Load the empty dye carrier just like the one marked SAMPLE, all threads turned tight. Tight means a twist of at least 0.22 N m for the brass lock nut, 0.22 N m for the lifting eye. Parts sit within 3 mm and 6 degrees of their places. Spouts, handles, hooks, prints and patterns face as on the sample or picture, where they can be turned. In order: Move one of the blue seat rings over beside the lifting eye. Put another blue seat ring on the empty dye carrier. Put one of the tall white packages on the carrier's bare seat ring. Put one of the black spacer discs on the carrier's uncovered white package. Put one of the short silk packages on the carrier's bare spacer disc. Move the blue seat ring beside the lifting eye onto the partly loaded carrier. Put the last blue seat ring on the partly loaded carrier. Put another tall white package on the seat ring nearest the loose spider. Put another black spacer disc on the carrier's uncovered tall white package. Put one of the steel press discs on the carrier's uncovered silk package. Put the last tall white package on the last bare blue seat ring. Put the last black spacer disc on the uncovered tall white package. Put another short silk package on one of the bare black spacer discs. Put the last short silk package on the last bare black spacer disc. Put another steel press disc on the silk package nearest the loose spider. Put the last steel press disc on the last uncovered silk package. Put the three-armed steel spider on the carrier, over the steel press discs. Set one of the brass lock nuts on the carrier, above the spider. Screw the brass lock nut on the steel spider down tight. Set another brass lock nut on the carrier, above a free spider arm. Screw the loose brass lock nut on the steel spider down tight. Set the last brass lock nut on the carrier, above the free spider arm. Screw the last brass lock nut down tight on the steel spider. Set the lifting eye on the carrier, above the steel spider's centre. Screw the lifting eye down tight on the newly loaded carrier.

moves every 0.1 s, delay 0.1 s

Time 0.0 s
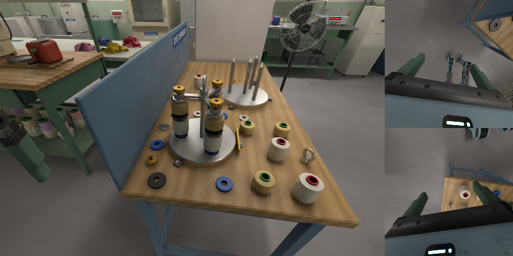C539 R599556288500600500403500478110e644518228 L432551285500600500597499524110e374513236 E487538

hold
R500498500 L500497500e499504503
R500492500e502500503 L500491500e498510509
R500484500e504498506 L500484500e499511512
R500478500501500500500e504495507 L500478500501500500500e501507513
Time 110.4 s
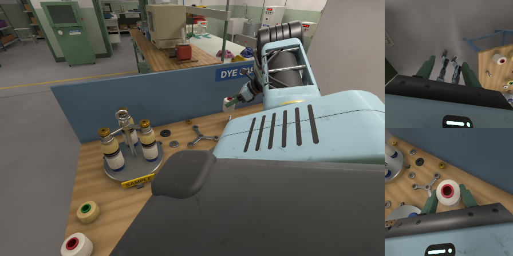C539 R543600434433570527537500593051e551524360 L403567203499600500510500599064e410533128 E434538

R495458475500481501500
R495461470500481501500
R494464467500482500500
R493467463500482500500
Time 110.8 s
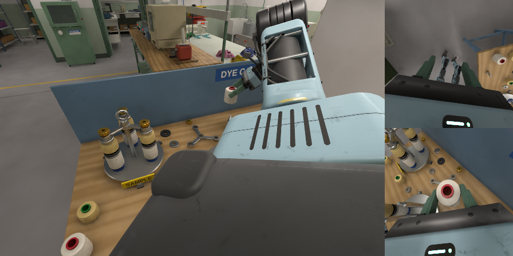C539 R540583423428569508511500599051e548514357 L403567203499600500510500599064e410533129 E434538

R492470460500481500500
R492474457500481501500
R493478455499481500500
R492484453499482500500
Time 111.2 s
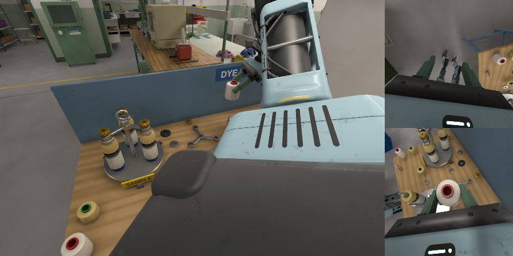C539 R538570406429569489484499599051e543502352 L403567203499600500510500599064e410533129 E434538

R492490453500483500500
R494503461500488500500
R496514472500493500500
R497521485
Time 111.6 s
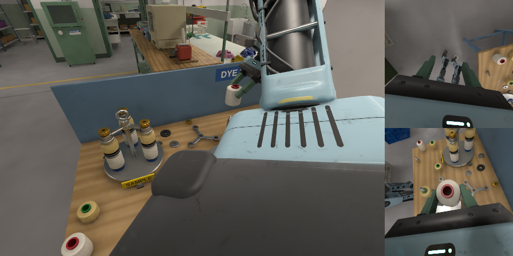C539 R535568388433570475464500593051e537492345 L403567203499600500510500599064e410533129 E434538

R499520496
R500512500
R500504500
hold
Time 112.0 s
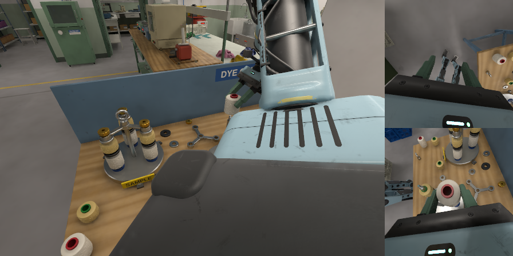C539 R534575385433570474463500593051e537493346 L403567203499600500510500599064e410533128 E434538

hold
hold
R499507500499500500509
R499513500
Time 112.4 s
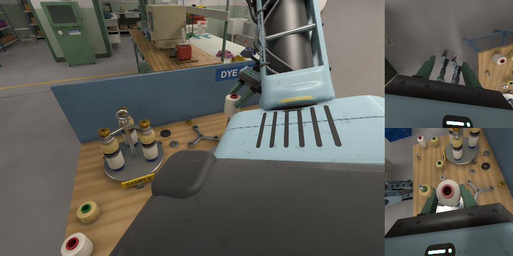C539 R534575385433570474463500593051e537493346 L403567203499600500510500599064e410533129 E434538

R499515500
R500514500
R500513500500500500509
R500512500
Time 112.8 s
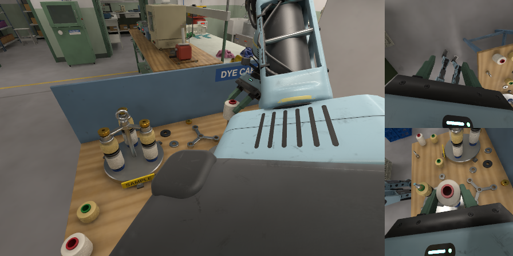C539 R534581385433569473463501593051e538496348 L403567203499600500510500599064e410533129 E434538

R500514500501500500509
R500519500
R500527500
R500534500
